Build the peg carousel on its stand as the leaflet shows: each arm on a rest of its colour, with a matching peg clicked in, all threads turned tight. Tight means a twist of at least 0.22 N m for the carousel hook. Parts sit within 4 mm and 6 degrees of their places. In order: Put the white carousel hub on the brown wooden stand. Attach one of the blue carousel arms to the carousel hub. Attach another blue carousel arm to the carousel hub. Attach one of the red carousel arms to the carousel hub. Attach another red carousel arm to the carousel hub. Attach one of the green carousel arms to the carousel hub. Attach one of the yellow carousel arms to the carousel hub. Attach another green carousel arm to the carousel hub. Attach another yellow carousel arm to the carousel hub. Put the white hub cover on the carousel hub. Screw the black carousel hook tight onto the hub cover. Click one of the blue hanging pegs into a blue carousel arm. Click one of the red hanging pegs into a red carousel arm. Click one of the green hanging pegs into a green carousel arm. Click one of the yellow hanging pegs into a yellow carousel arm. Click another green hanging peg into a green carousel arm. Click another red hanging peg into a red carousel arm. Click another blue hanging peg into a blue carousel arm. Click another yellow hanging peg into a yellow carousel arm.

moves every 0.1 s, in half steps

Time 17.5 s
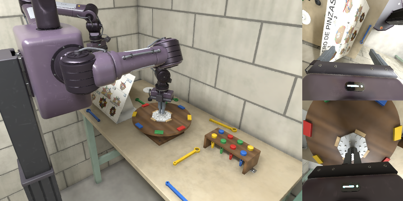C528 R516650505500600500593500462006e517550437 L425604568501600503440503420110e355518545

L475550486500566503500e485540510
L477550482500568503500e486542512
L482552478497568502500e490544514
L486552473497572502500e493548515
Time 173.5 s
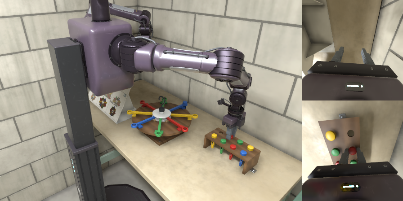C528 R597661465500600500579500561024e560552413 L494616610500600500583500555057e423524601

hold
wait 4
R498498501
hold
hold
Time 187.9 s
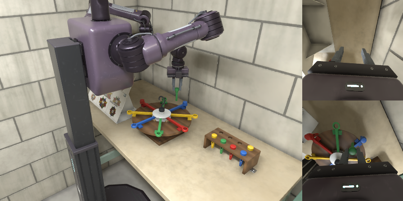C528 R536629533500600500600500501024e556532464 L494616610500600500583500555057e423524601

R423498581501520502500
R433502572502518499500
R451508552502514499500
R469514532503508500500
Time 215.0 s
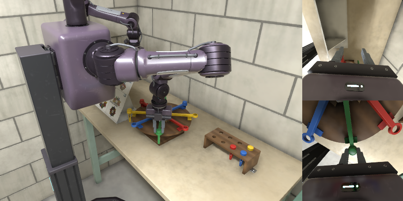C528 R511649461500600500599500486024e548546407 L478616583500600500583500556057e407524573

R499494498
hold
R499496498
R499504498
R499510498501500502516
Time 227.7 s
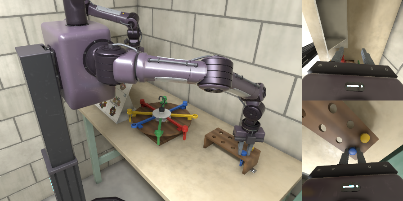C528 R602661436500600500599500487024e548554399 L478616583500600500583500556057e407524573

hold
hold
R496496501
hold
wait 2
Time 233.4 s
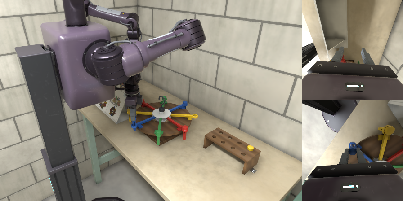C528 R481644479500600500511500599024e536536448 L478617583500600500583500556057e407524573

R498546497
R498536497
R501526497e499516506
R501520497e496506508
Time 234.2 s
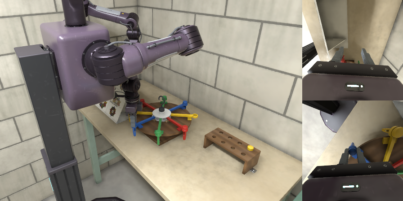C528 R481651479501600500510499599024e536542450 L477617583500600500583500556057e407524573

R499496496e500498500
R501486497e502492496
R501480497
R501484497
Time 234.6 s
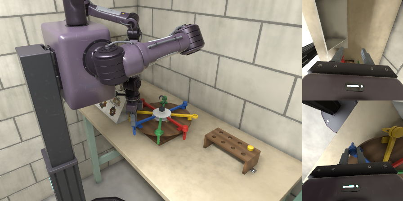C528 R481649479500600500511500599024e536541450 L478617583500600500583500556057e407524573

hold
hold
hold
R499502498
R499508498502500499516
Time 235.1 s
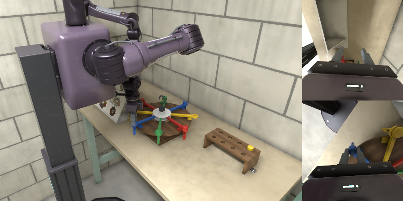C528 R481650479501600500511500599024e536541450 L478616583500600500583500556057e407524573

R499506498
hold
R501498497
hold
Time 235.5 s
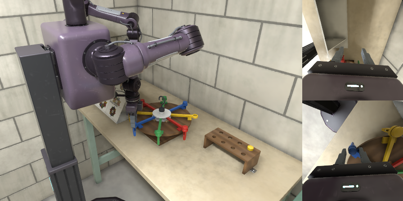C528 R481651479501600500511500599040e536542450 L478617583500600500583500556057e407524573

hold
R498494497
R501480497
R509464496
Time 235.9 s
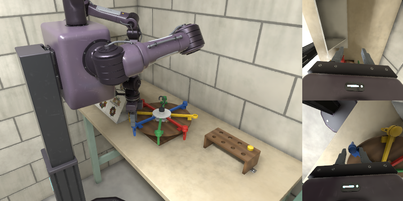C528 R482648479501600500511500599040e536541450 L478617583500600500583500556057e407524573

R535468488
R563478479
R590486472
R608490470e530474402
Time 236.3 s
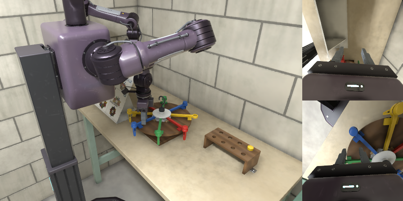C528 R497644475500600500511500599040e542535436 L478617583500600500583500556057e407524573

R612494469e522478402
R612496469e516492407
R612498469e515516402
R614498468e512536402
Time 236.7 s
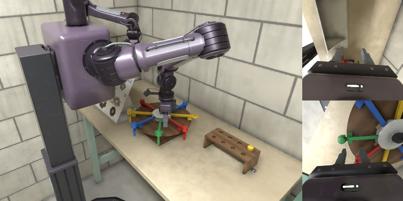C528 R522644468500600500511500599040e546534413 L477617583500600500583500556057e407524573

R615500467500502500500e505530419
R615500467e498510443
R614498468e495508455
R613496471e497516463
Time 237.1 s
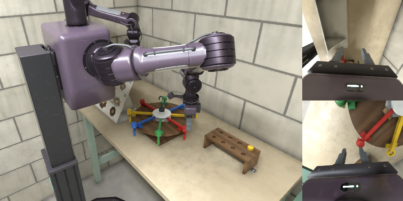C528 R548644461500600500511500599040e546538398 L478617583500600500583500556057e407524573

R612498469e498514480
R614498468
R615496469
R613498471e505518511
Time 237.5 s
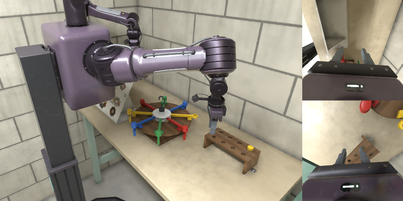C528 R574644455500600500511500599040e546540394 L478616583500600500583500556057e407524573

R612500469499502498500
R611502467
R613504471e510524549
R610510473e511536565
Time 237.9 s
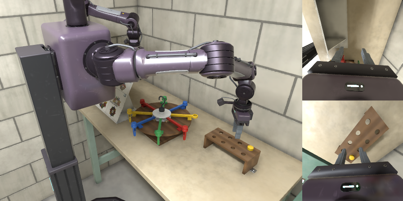C528 R599646448500600500512500599040e548544401 L478617583500600500583500556057e407524573

R592524475e507546578
R575536478
R547546487
R517548496
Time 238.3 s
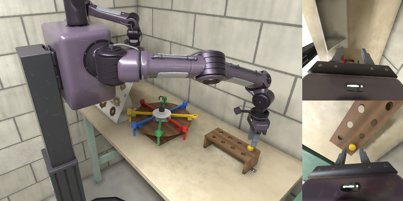C528 R613655445500600500512500599040e548555416 L478617583500600500583500556057e407524573

R499542498e491550536
R495528496501500497460
R495514496
hold
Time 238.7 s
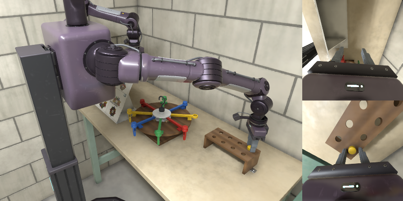C528 R613661445501600500512500599030e547561419 L478616583500600500583500556057e407524573

hold
hold
R494498499
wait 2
R494472499
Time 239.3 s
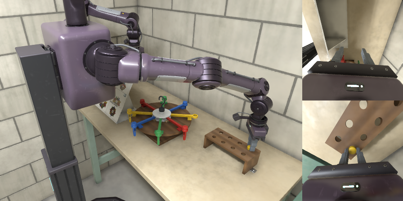C528 R613661445501600500512500599024e547561419 L478616583500600500583500556057e407524573

R494444499
R494416499
R491402497
R479406512499496503500
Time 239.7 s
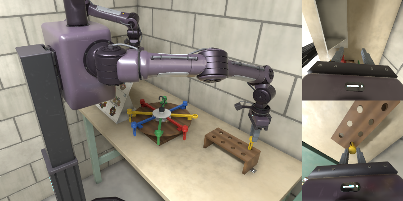C528 R613645445501600500512500599024e548551412 L478616583500600500583500556057e407524573

R464422529499488503500
R443444554500476500500
R422460573500468500500
R412472584498464501500
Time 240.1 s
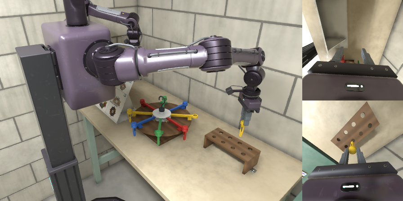C528 R602632456501600500496500600024e548542408 L478616583500600500583500556057e407524573

R410478588500464500500
R409484590500464500500e497486538
R410488588501464502500e495484549
R412490587501462502500
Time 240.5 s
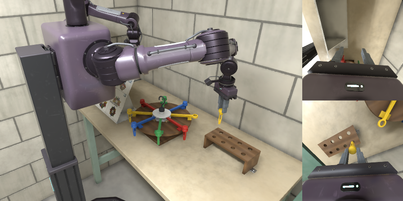C528 R583629476501600500468500595024e547538414 L478617583500600500583500556057e407524573

R412490587500462500500
R416492582500466500500
R423498575501468502500
R443508554501476502500
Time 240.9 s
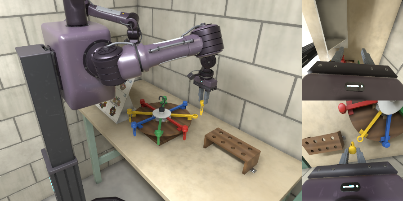C528 R565628495500600500444500583024e545537426 L478617583500600500583500556057e407524573

R462512533500486500500
R483512514500494500500
R496508501
R501504494
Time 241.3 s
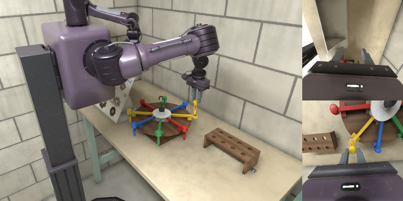C528 R560631500500600499439501579024e544538431 L478617583500600500583500556057e407524573

R501500494502500499500
hold
hold
hold
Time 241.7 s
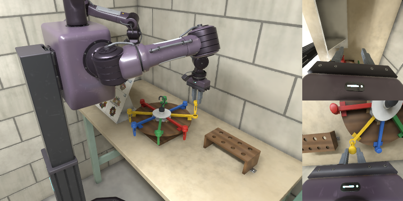C528 R560632500501600500439500579024e544538430 L478617583500600500583500556057e407524573

R499500498502498499500
R501504497503496498500
R502514496
R502522496502498499500
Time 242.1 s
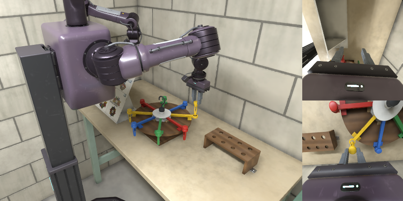C528 R560634500502600501437500578024e545539430 L478617583500600500583500556057e407524573

R501534497
R498544497
R498552497
R501554497
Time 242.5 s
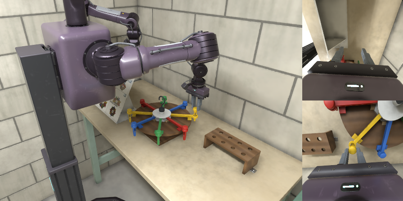C528 R560643500502600501437500578024e545544431 L478617583500600500583500556057e407524573

R499542496
R498528497
R498522497
R498520497e496512512
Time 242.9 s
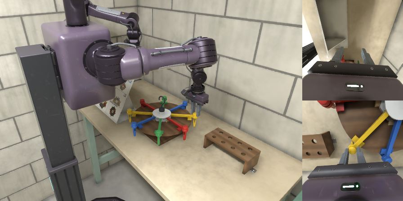C528 R561651500502600502437500578024e545549433 L477616583500600500583500556057e407524573

R498520497e499508513
R498518497
R499510496
R499498496
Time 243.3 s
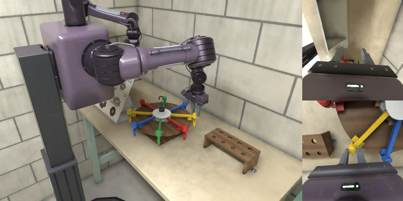C528 R561651500502600502437500578024e544548433 L477617583500600500583500556057e407524573

R501490497
R501482497
R501482497
hold
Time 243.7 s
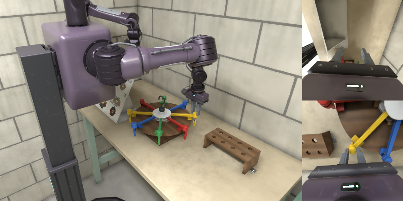C528 R561649500502600501437500577024e545547433 L478617583500600500583500556057e407524573

hold
hold
R501502497
R501508497
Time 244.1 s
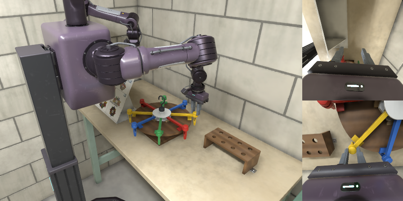C528 R561649500502600501437500577024e545547433 L478616583500600500583500556057e407524573

hold
hold
R499496496
hold
hold
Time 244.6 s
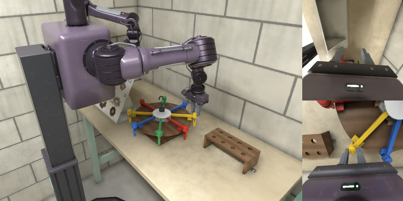C528 R561650500502600502437500578024e545548433 L478617583500600500583500556057e407524573

R500496493
R499496491
hold
R501496494
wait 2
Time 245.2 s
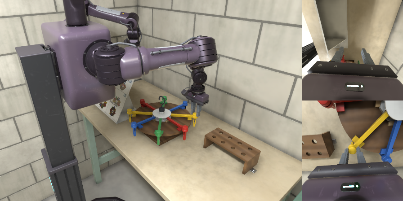C528 R561650500502600502437500578024e545548433 L477617583500600500583500556057e407524573

hold
R503496498500500500516
hold
hold
hold
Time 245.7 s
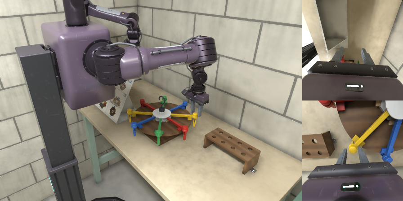C528 R561650500502600502437500578040e545548433 L478616583500600500583500556057e407524573

R498496497
R497480495
R498462489
R498452470
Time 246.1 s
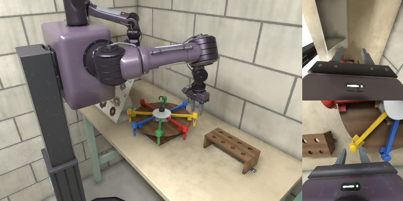C528 R561646499502600502437500578040e545545431 L478617583500600500583500556057e407524573

R502454443
R505452416
R506452399498500501500
R506452392
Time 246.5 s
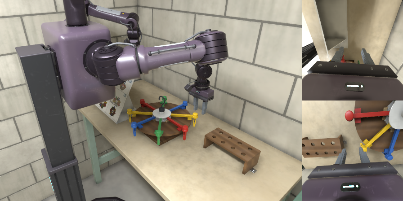C528 R562636483502600501437500578040e547539414 L478617583500600500583500556057e407524573

R504456393498500504500e494476407
R503462398e488478411
R504470407
R503484430
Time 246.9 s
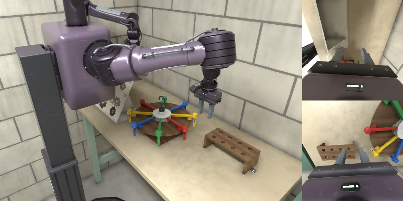C528 R563628461500600501437499578040e545535392 L478616583500600500583500556057e407524573

R502498453
R500502476498500501500
hold
hold
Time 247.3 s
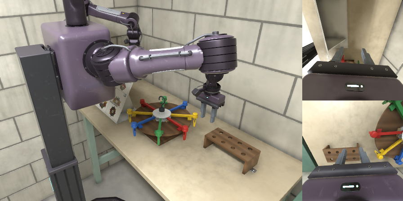C528 R564629455500600500437499578040e544536387 L478616583500600500583500556057e407524573

hold
hold
hold
hold
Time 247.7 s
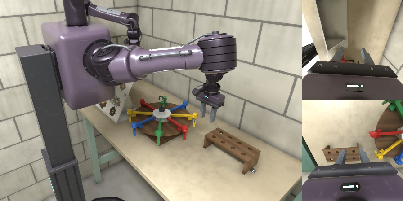C528 R564629455500600500437500578040e544536387 L478616583500600500583500556057e407524573

R497496499
hold
hold
hold
hold
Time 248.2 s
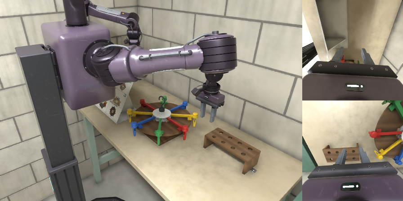C528 R563628455500600500437500578040e544536387 L478616583500600500583500556057e407524573

hold
hold
hold
hold
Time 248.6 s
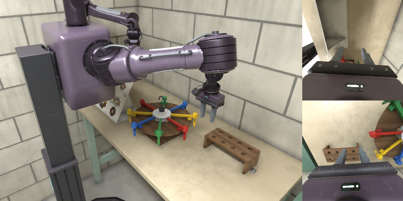C528 R563628455500600500437500578040e544536387 L478616583500600500583500556057e407524573

done
